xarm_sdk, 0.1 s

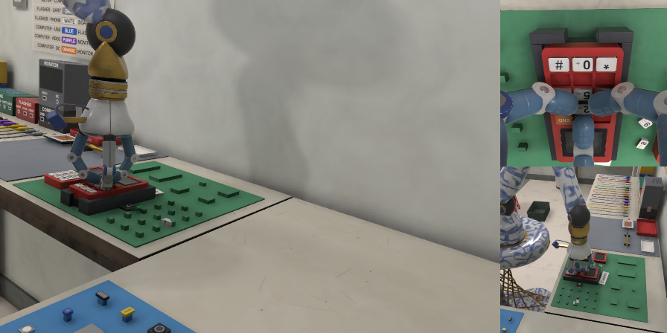R 401 -150 885, -1 -1 -100, 58 81 -1, 12, tips 0 -14 133, 12 6 132, -13 7 132. Base. Camera -83 -678 1122, 86 45 -24, 49 -86 13
arm.set_servo_cartesian([400.5, -150.2, 885.2, -179.4, 0.0, 144.4])
arm.set_gripper_position(70)
arm.move_thumb(0.0, -14.0, 132.5)
arm.move_index(11.7, 6.4, 132.3)
arm.move_middle(-12.5, 7.1, 132.3)
base.move(0.0, 0.0, 0.0)

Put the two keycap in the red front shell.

arm.set_servo_cartesian([400.6, -150.1, 887.0, -179.4, 0.0, 144.4])
arm.set_gripper_position(76)
arm.move_thumb(0.0, -13.0, 132.5)
arm.move_index(11.2, 6.2, 132.6)
arm.move_middle(-12.0, 6.8, 132.5)
base.move(0.0, 0.1, 0.0)
